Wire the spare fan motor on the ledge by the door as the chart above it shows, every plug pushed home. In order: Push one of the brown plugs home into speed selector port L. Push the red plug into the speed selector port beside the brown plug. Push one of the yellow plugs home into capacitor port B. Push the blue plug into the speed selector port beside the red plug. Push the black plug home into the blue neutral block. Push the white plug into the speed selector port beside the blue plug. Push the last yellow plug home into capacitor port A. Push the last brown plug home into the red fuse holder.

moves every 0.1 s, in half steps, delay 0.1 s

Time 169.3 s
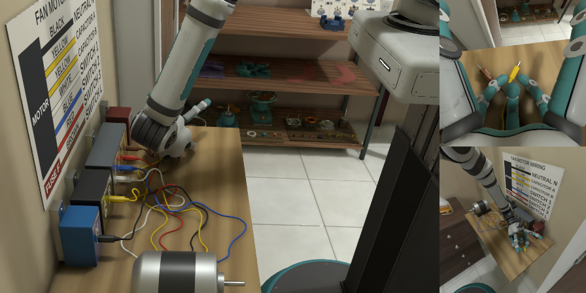C533 R482636470509556583553567449089t500381627i612464629m512513646r512483593l484493646e524512434

Rm495506501l495505502
Rm495507501l494505502
Rm494507501l493506501
hold
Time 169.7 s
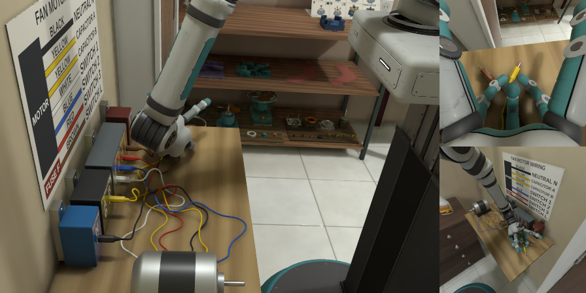C533 R482636470509556583553567449089t500381627i612464629m511514647r512483593l484494647e524512434

hold
R501498503487500500500
R503494505479500502500
R502496507484508503500
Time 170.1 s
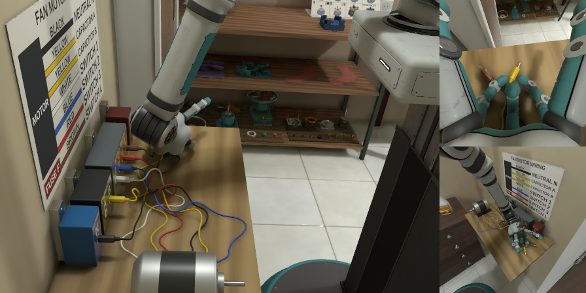C533 R482635470510560580553565445089t500381627i612464629m509516647r512483593l482496647e524510435

R502498507493518502500
R501502509498528499500m505497499l503495500
R502502513500534500500m508495499l505492499
R502502515500534500500m508495499l506492499
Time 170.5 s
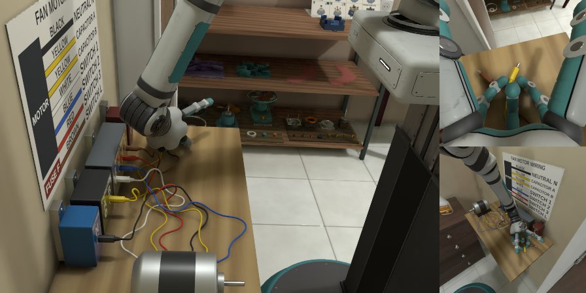C533 R482635471521563574543562435089t500381627i612464629m509516647r512483593l482496647e523509438

R503498511500528500500m502499500l502498500
R503502505503516499500m498502500l499503500
R502506501505506497500m497503501l497504500
R502506501m497502501l497504500
